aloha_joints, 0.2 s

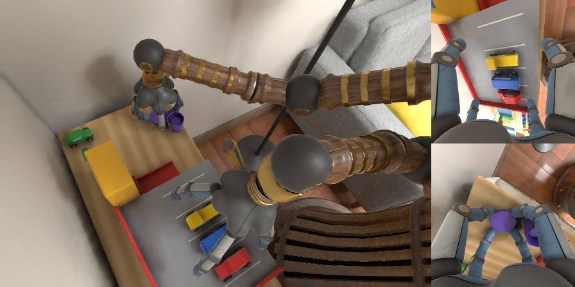R joints 10 43 -19 59 13 -101 -113, 828 -247 739, 0 0 -100, -50 87 0, 61, tips 0 -41 179, 39 0 179, 0 40 179, -39 0 179. L joints -86 58 80 128 -69 -98 46, 557 89 956, 26 18 -95, -14 -97 -22, 195, tips 0 110 179, 110 0 179, 0 -110 179, -110 0 179. Torso joints 309. Camera 601 217 1569, 1 -45 -89, -96 -24 11
[-1.501, 1.006, 1.390, 2.238, -1.198, -1.718, 0.809, 1.00, 0.000, 0.110, 0.179, 0.110, 0.000, 0.179, 0.000, -0.110, 0.179, -0.110, 0.000, 0.179, 0.167, 0.756, -0.324, 1.035, 0.221, -1.758, -1.981, 0.31, 0.000, -0.041, 0.179, 0.039, 0.000, 0.179, 0.000, 0.040, 0.179, -0.039, 0.000, 0.179, 0.309]

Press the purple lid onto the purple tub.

[-1.501, 1.007, 1.389, 2.238, -1.198, -1.718, 0.809, 1.00, 0.000, 0.110, 0.179, 0.110, 0.000, 0.179, 0.000, -0.110, 0.179, -0.110, 0.000, 0.179, 0.167, 0.756, -0.324, 1.035, 0.221, -1.758, -1.981, 0.22, 0.000, -0.036, 0.179, 0.036, 0.000, 0.179, 0.000, 0.034, 0.179, -0.036, 0.000, 0.179, 0.309]
